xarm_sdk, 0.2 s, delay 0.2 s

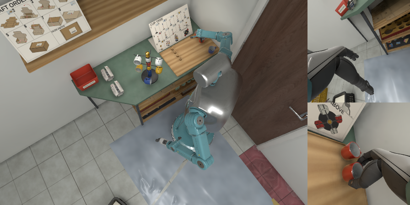R 303 -708 835, -25 -7 -97, 26 -97 0, 51, tips 15 12 124, 24 78 125, 7 78 125. L 189 360 734, 0 0 -100, -100 0 0, 96, tips 15 12 123, 21 -106 124, 4 -106 125. Base. Camera 57 673 2586, 19 -31 -93, -89 -46 -3
right.set_servo_cartesian([303.2, -708.1, 834.6, 179.8, 14.8, 14.8])
right.set_gripper_position(448)
right.move_thumb(15.3, 11.9, 124.3)
right.move_index(23.8, 77.5, 125.3)
right.move_middle(6.6, 77.6, 125.3)
left.set_servo_cartesian([189.1, 359.7, 734.0, 179.9, 0.0, -90.0])
left.set_gripper_position(850)
left.move_thumb(15.2, 12.0, 123.1)
left.move_index(21.2, -105.7, 124.2)
left.move_middle(4.1, -106.2, 125.3)
base.move(0.0, 0.0, 0.0)

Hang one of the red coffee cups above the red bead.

right.set_servo_cartesian([303.3, -707.6, 865.5, 179.8, 14.8, 14.8])
right.set_gripper_position(316)
right.move_thumb(15.9, 27.9, 122.5)
right.move_index(22.8, 68.9, 124.3)
right.move_middle(6.5, 68.9, 123.4)
left.move_index(21.2, -105.6, 124.3)
left.move_middle(4.1, -106.1, 125.3)
